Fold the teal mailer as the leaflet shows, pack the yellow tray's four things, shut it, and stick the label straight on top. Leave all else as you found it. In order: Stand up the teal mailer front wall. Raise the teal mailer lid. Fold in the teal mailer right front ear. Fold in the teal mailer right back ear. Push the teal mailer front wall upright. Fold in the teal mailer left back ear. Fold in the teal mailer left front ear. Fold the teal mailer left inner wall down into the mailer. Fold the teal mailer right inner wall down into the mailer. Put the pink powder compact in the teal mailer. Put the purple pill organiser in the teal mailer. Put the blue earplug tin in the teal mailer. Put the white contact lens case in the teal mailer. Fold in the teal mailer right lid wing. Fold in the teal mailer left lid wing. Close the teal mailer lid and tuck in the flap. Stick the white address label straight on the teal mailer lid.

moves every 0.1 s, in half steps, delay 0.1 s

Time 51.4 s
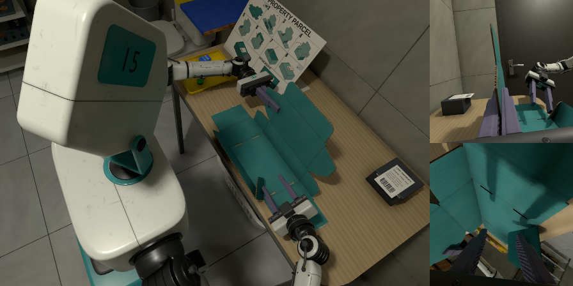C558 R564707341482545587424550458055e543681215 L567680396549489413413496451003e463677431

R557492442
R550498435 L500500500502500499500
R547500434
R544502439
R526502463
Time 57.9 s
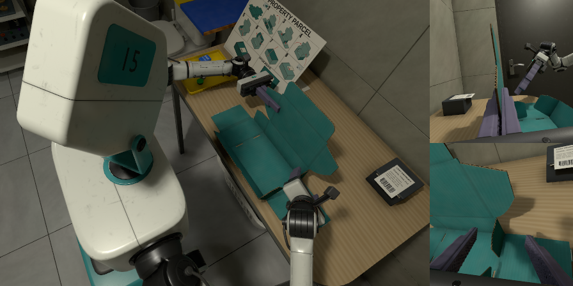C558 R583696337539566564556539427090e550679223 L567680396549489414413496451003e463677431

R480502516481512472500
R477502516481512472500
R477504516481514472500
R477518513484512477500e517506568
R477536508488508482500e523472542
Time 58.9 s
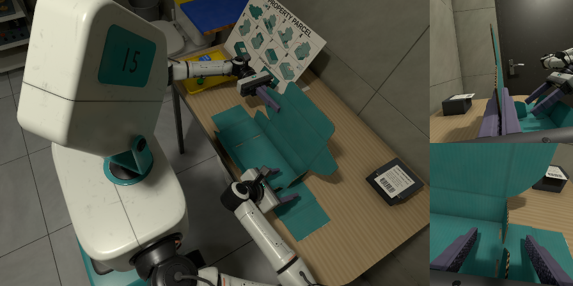C558 R572712342572556540549500413090e564668252 L567680396549489414413496451003e463677431

R501522494e505470511
Re501492504
hold
hold
R511500505499500503500 L499500498
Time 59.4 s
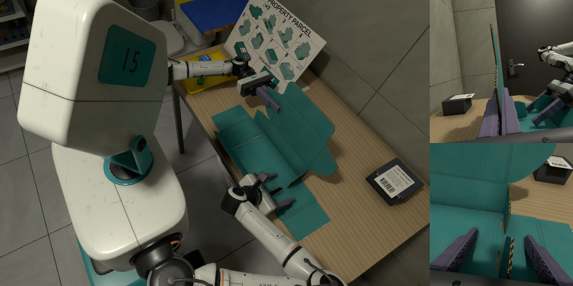C558 R572718342572557540549500413090e566658256 L567680396549489414413496451003e463677431

R529498514498500504500 L496500498502500499500
R537498519498500504500
R538498520498500504500 L496500498501500497500
R541500521498500504500 L495502496501502497500
R541502521498500504500e500490507 L498502497502502499500
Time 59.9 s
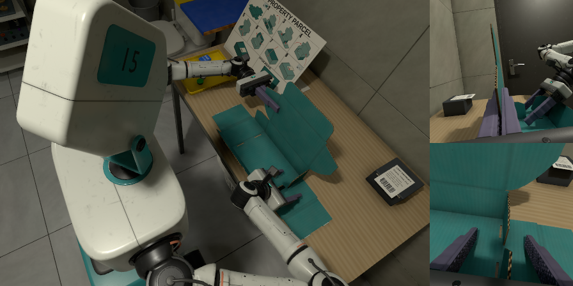C558 R579717345570560539549500413090e566655255 L566680396549489414413498450003e462678432

R531504513e499494510 L498500497
R513506506e501500504 L498500497502502499500
L496500498
L495500496502500499500
R499502498 L495500496502500499500
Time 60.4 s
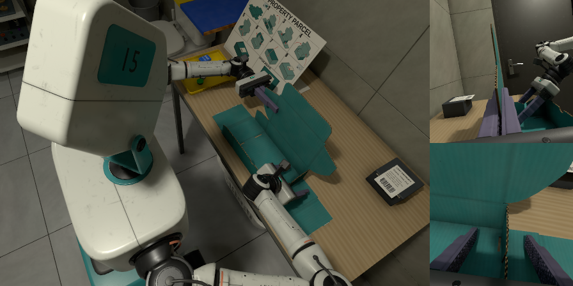C558 R585717349568562539549501413090e566653256 L565680396549489413413501451003e461678432

R495504496 L498500497501502497500
R495502496 L498500497
hold
hold
R500502500
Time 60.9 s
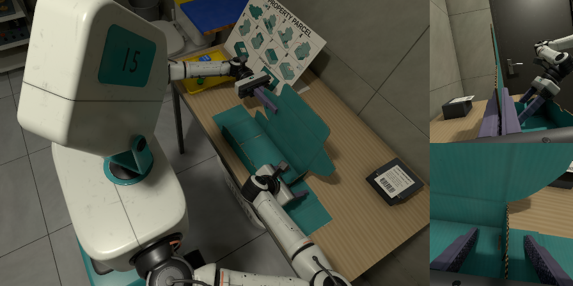C558 R584717348568562539549500413090e566654256 L565680395549489413413503451003e460678432

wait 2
L507500503499500506500
L514500507495500511500
R500500500 L512500507494502509500
hold
L500500500
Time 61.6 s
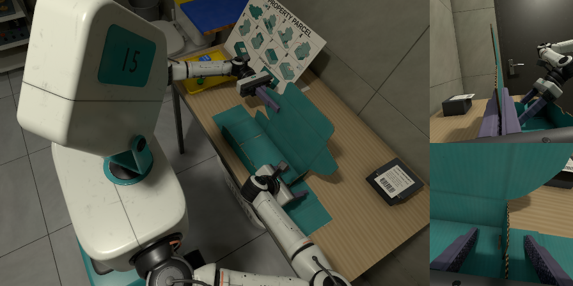C558 R584717348568562539549500413090e566654256 L567680396549489413413497451003e463677431

hold
hold
R504500502
R505500504
R505500504
hold
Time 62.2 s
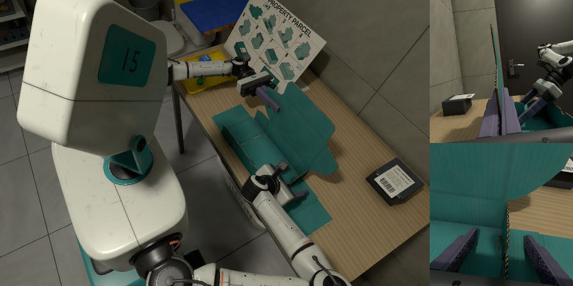C558 R584717348568562539549500413090e566654256 L567680396549489413413497451003e463677431

hold
R500500500500500500460
R500500500500500500460
R502500499499500498460
R502500499499500498460
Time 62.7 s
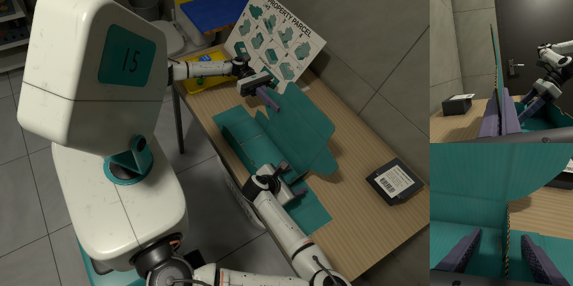C558 R584717348568562539549500413067e566654256 L567680396549489414413497451003e463677431

R500502500500500500460
R500502500500502500462
hold
L501500497501500502500
hold
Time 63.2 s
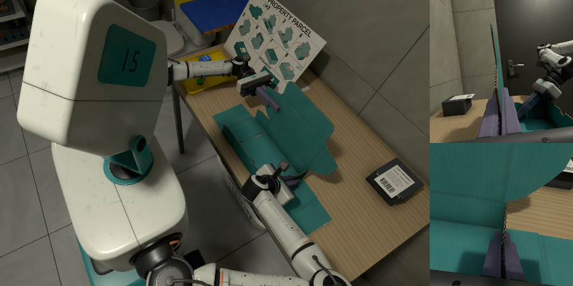C558 R584717348568562538549500413003e566654256 L567680397549489413413497451003e463677431

R501500502
hold
hold
L501500497500500500527
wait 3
L500502500
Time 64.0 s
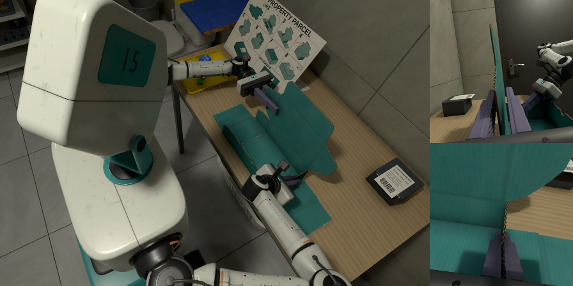C558 R585717348569562538549500413003e566654256 L567680396549489414413497451029e463677431

hold
L495502511502500503500
L481504537514500510500
L468506560526502514500
L462506569530502516500
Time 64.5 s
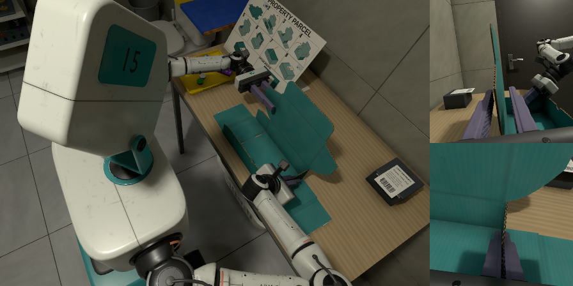C558 R585717349569562538549500413003e566654256 L563681403549501413413497451030e460672434

L464508568528502517500e485448517
L462508569528502517500e490448514
L465508559526502514500
L481504532514500507500
hold
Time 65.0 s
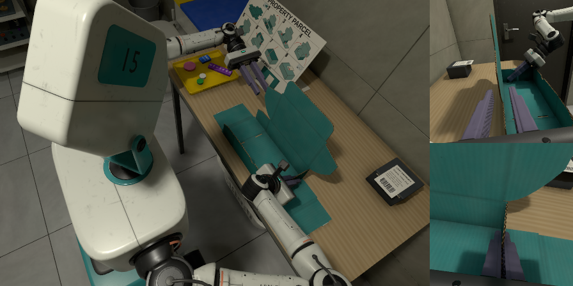C558 R585717348569562538549500413003e566654256 L554683419546527416413496451030e458662438

L502500499
hold
L501504502499498503470
L504518507494490513500
L507530510490482524500
L508534512487480528500
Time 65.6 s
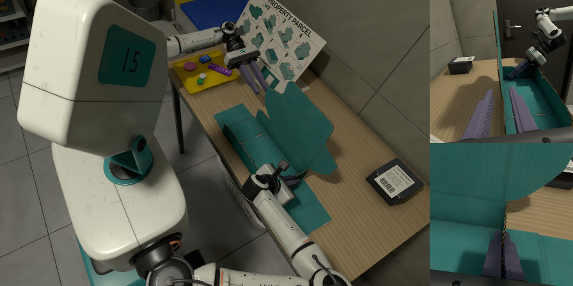C558 R585717348569562538549500413003e566654256 L554684420548528417415491448022e457662438

L509536511489478527500
L511536512489478527500
L507534514488478525500
L508536512488478525500
L508536512487480528500
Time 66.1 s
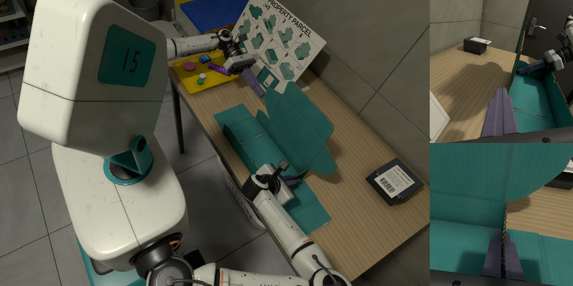C558 R585717348569562538549500413003e566654256 L557694423557532424433464435000e453664439

L508536512487480528500
L508536512489478527500
L507538510489478527500
L508540502491480526500
L512542478492486517500
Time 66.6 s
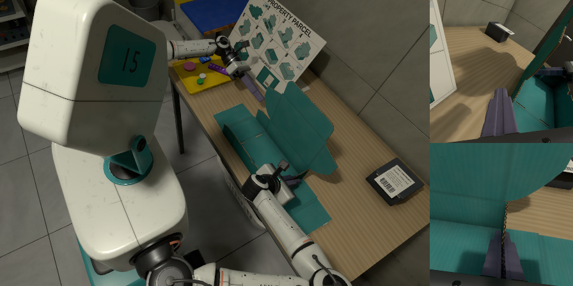C558 R585717348569562538549500413003e566654256 L559704426562539432459442430000e450665440

L505538458497492509500e488502503
L480524453
L459508453
L456504445
L469502436
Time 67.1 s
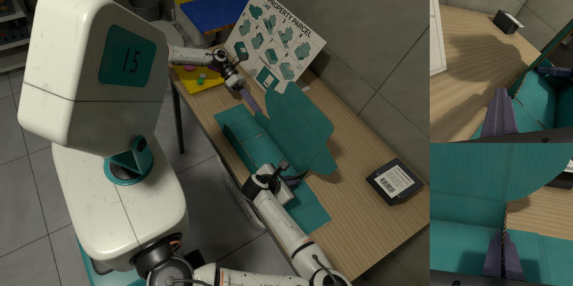C558 R585717348569562538549500413003e566654256 L556712416563543435470436429000e443665442

L485500431
L503498428
L524498436
L545500448
R498500501500498500500 L560500474
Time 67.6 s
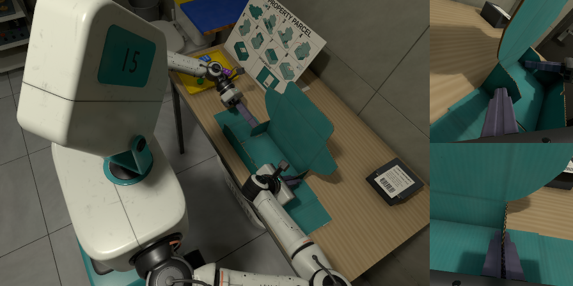C558 R585717348569562538548500412003e566654256 L554712398563543435470436429000e439664442

L560500496
L534498504
R497500502 L509498503
hold
L491500504
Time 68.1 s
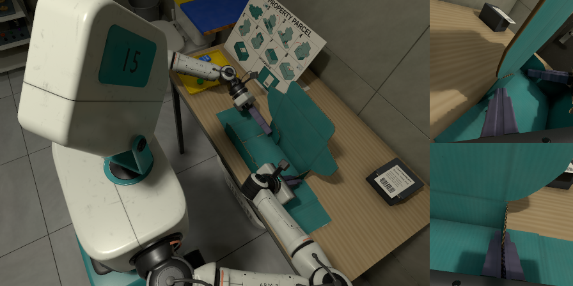C558 R585717348570562537547499412003e566654257 L565712395562543435470436429000e449666440

L455500511e456490513
L426500526e427486517
L423500550e427492513
L434500566e440496507
L440500576e452498503
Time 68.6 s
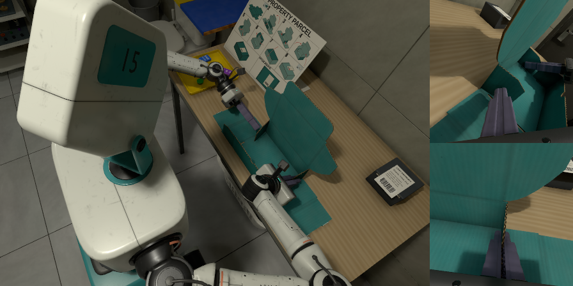C558 R584717348569562539549500413003e566654256 L552712401563543436470437429000e437664443

L449502568e462498501
L471502536e481498501
Le498498501
hold
L500498500
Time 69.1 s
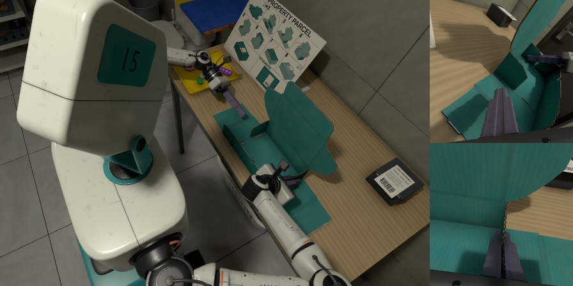C558 R585717348568562538549500413003e566654256 L542713414563542435470436429000e428663443

L494498499496500505500
L481500493491498516500
L471500488486498526500
L465500487484498530500
L465500487484498530500
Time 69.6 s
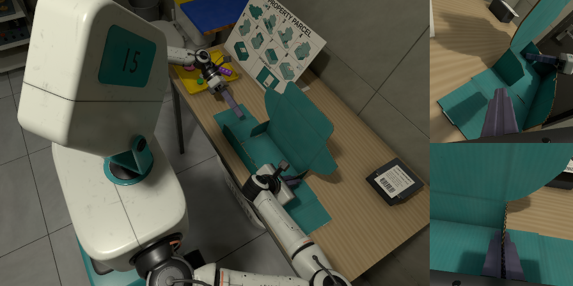C558 R585717348569562539549500413003e566654256 L538712412559545433478429433000e427661443

L465498487484498530500
L463498488484498530500
L463498488484498530500
L464500486485498532500
L463498484483498533500
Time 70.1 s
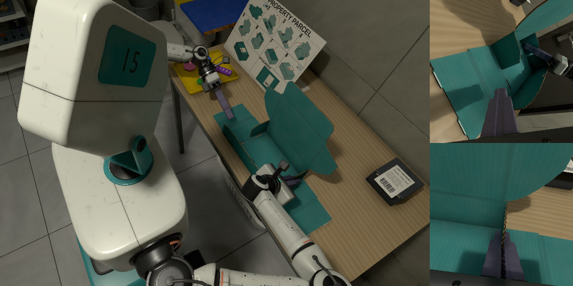C558 R585717348569562539549500413003e566654256 L528712409547549427503416445000e425659444

L455498480484498530500
L443502469488500522500
L449506457493500514500
L491504451e496492501
L534502458
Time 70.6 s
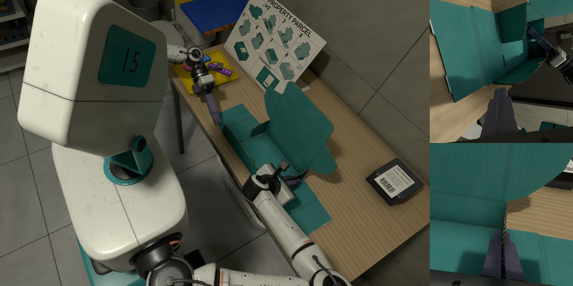C558 R585717348569562539549500413003e566654256 L515712401536550421524414456000e419657443

L564498484
L574500503
L576498495
L570498472
L556498448
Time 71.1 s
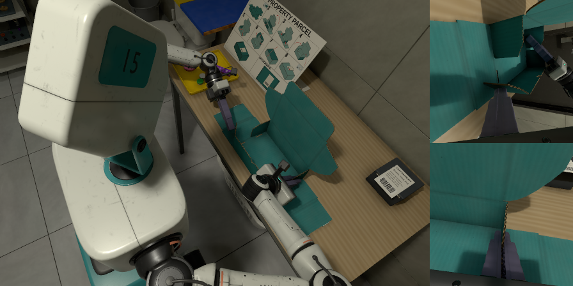C558 R585717348568562538549500413003e566654256 L531712396535550421524414456000e435658444

L533500434
L496500430
L473500441
L476502468
hold
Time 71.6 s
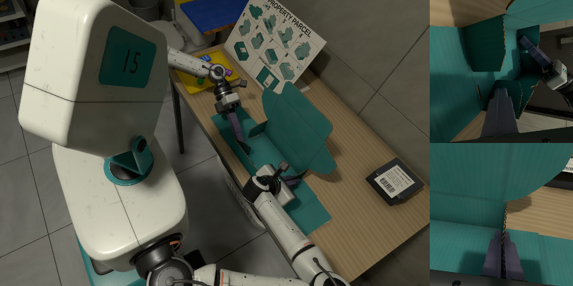C558 R584717349568562540551500414003e566654255 L536712379536550421524414456000e439658443

L497500499
L501500509
L514498539
L520498569
L501496581e500496500
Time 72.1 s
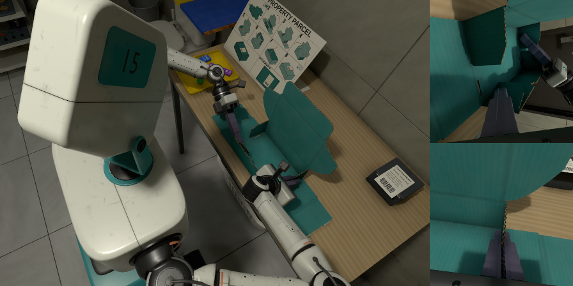C558 R585717348568562539549500413003e566654255 L536712383536550421524414456000e440659443

L480494585e485492503
L471494587501496497500e472494505
L471498587502492496500
L473500586504484492500
L473502586507478488500
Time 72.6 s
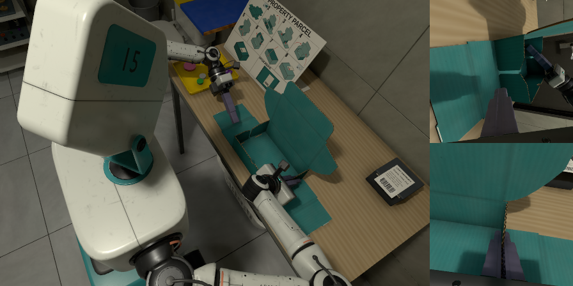C558 R585717348568562539549500413003e566654256 L531711409541550423524413456000e431658444

L474504587508474487500
L476502586508474487500
L476502586507474486500
L476502576507476488500
L487500542504486495500
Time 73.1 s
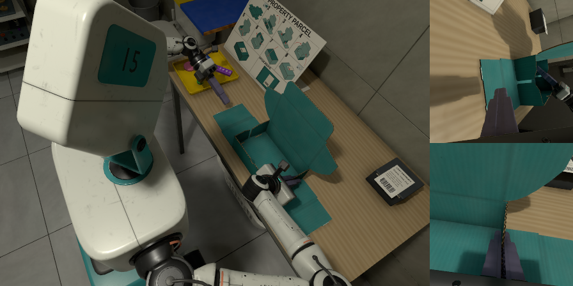C558 R585717348568562539549500413003e566654256 L525712431562548438524413456000e417657443

L498500511
hold
L499502498500500500500
L499500498
R500500500503500501500
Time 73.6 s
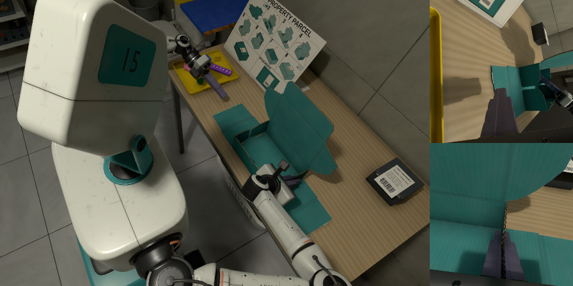C558 R585717348568562539549500413003e566654256 L523712436567548443524414456000e414657442

R502496499507500503500 L499500498
R501492497511500505500
R501490497511500505500 L499500498500498500500
R502490499512500507500 L501500497
R502490499512500507500 L501500494
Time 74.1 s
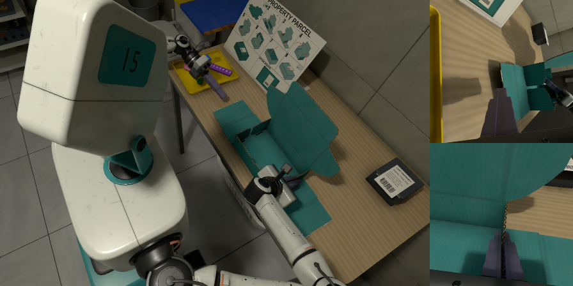C558 R585716348567561542549506413003e566654252 L523712436567548443525414456000e413657442

R501492497511500505500 L507500486
L516500470
L524500457
L526498453
L525494454
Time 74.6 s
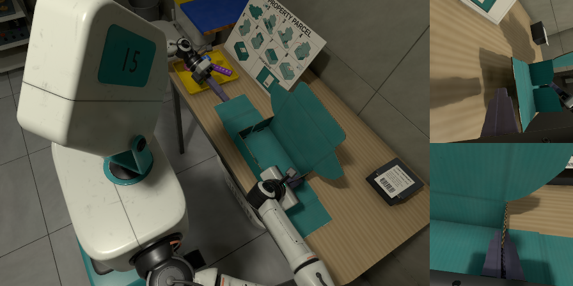C558 R585714348564561546549514414003e565654248 L526712429567548443525413456000e414657442

L520486462
L516480470
R498502501496500498500 L515474473e507488503
R498506504492500496500 L515472473
R496508508491500494500 L516474470
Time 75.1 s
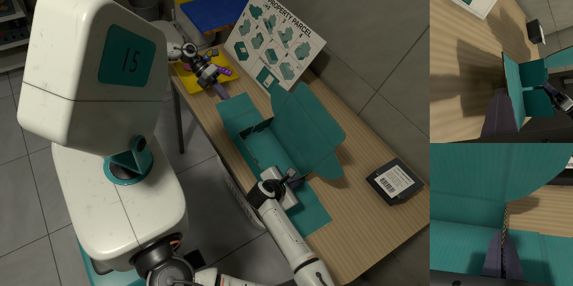C558 R585715347565561545548512413003e565654248 L532707420567548444525414456000e415656443

R496506508491500494500e504496531 L515478468
R496506508492500496500e502494532 L517480467
R494506506493498497500 L515486473
R497506502494500499500 L508492483
L503498493
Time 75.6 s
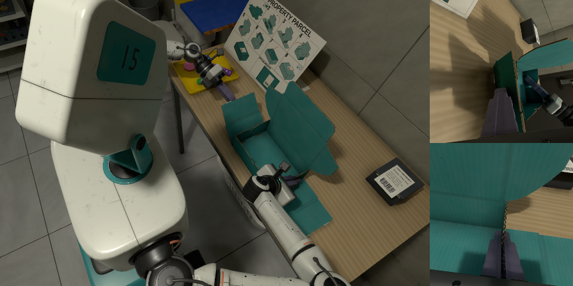C558 R585717348569562539549501413003e566654256 L536701412567548444525414456000e417653443

L502498499
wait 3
L500500500500500500540
L500500500500500500540
L500500500500500500540
L500500500500500500540
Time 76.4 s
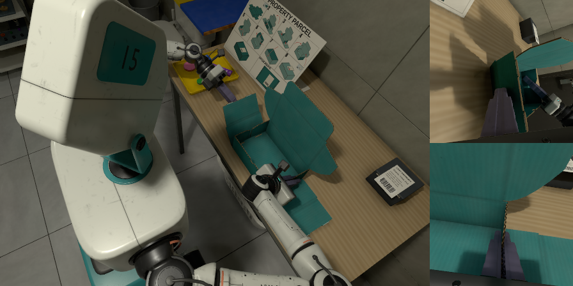C558 R584717349568562539549501413003e566654256 L536701412567548444525414456006e417653443

L500500500499500498540
R502500499499500498500 L500500500499500498540
L500500500500500500525
hold
L504500495
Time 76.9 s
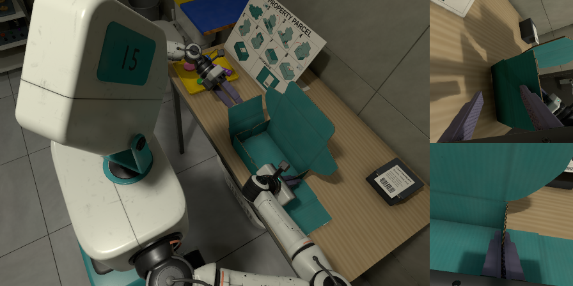C558 R585717348568562539549501413003e566654256 L536701412567548444525413456070e417653443

L511502481501500502500
L518504466504500502500
L521506459504500502500
L521506459504500502500
L521502459504502502500
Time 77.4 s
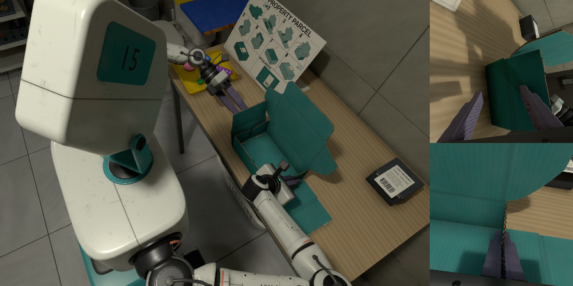C558 R585717348569562539549500413003e566654256 L540702404567550445526415455071e421653444

L522500461505500504500
L522502461507500503500
L520502462508500504500
L519504461509500506500
L519504463511502505500
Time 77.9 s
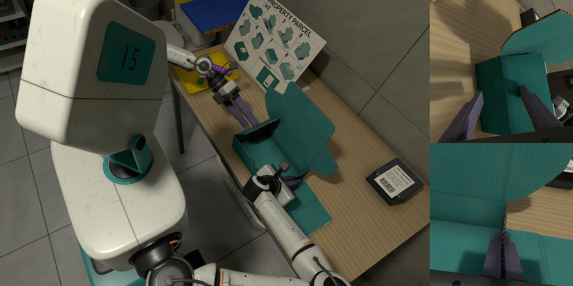C558 R585717348568562539549501413003e566654255 L547703393565556448529419449070e431649444

L510504479
hold
L500502500
hold
L502506496505500504500
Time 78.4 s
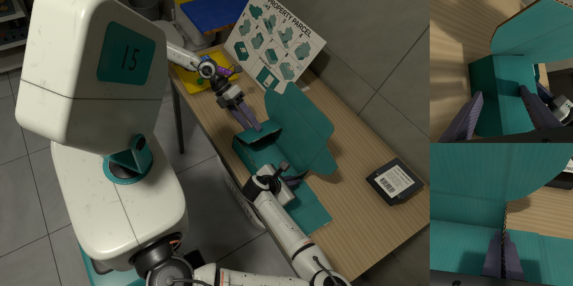C558 R585717348568562539549500413003e566654256 L548703391564558449530421447071e434647444

L504516492517500510500
L505526489530500516500
L504532492534500518500
L503532493534500518500e564434474
L500532500535500520500
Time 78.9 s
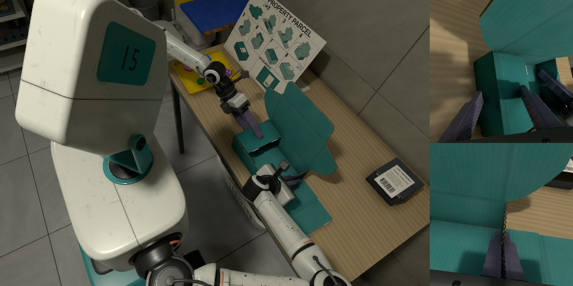C558 R585717348568562539549500413003e566654256 L549709389556574463538438432071e443638442

L499526506531500518500
L501514504517500510500
hold
hold
L497504507513500506474
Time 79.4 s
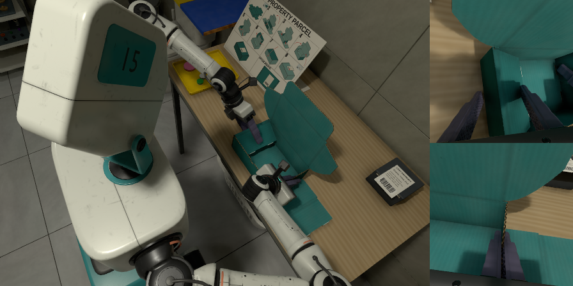C558 R585717349568562539549500413003e566654256 L549713389548585477543454422071e454628436

L493508512525500512500
R501500497501502497500 L494510509527500515500
L496514505528500517500
L497514507530500516500
L496512508529500514500
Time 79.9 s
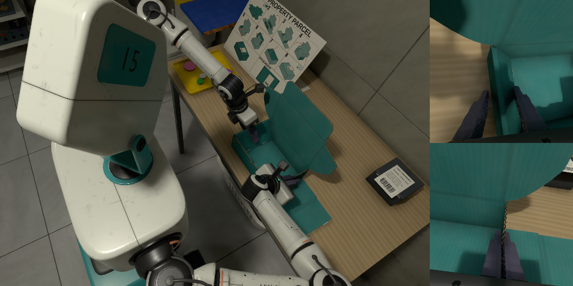C558 R584717348569562538549500413003e566654256 L548715391537593497547478415045e463621430

L493512512527500515500e542498469
L494512513523500513500
L496510508513500508500
hold
hold
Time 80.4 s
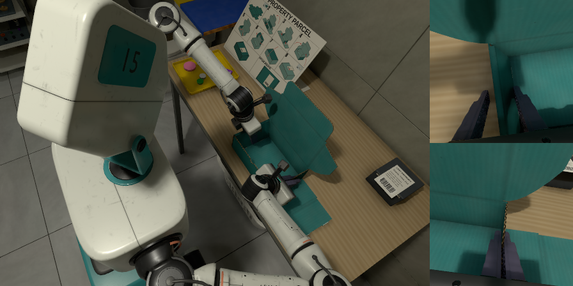C558 R584717348569562538549500413003e566654256 L547717393527595515549499413046e473619422

L498504504501500502462
hold
hold
hold
hold
hold
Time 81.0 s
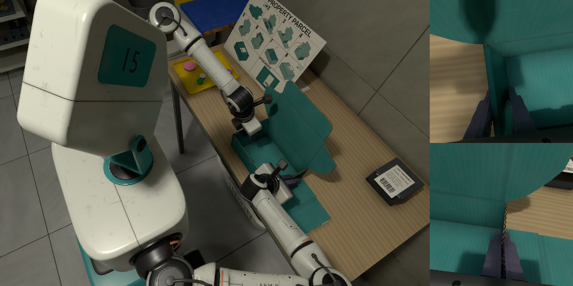C558 R584717349569562538549500413003e566654257 L547717392528595514548498412025e474619422

R505500497 L496508508
L496514505
L497520502
L499526498
L499530498
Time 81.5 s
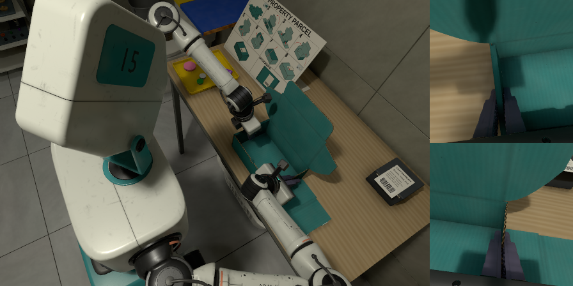C558 R584717348569562538548500412003e566654257 L547717393528595515549500413010e473619422

hold
hold
L499514498498498501497
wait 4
L499514498498500501515
hold
hold
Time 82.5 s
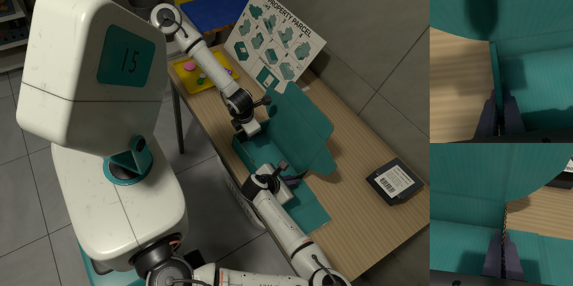C558 R584717348569562538548500413003e566654256 L547719393527595516549500413009e474620422

hold
hold
hold
hold
L500454500
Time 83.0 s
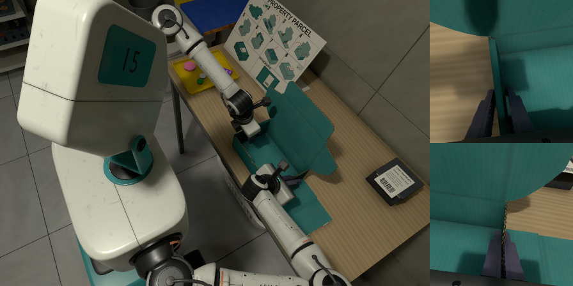C558 R585717348569561538548500412003e566654256 L547721393527595515549500413024e475621422

L500408500
L500390500
L502398496
L510438483
L516482470
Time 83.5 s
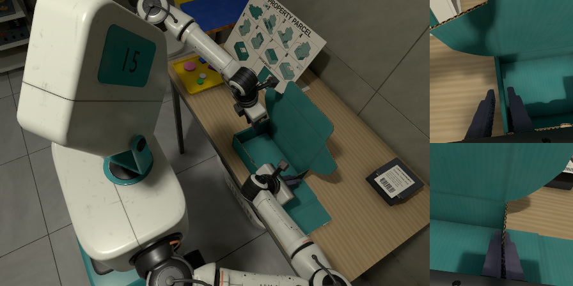C558 R584717348569561538549500413003e566654256 L547696392527595515549500413024e468612421

L513512477e521496481
L506522491
L502524499
L500526500
L500526500
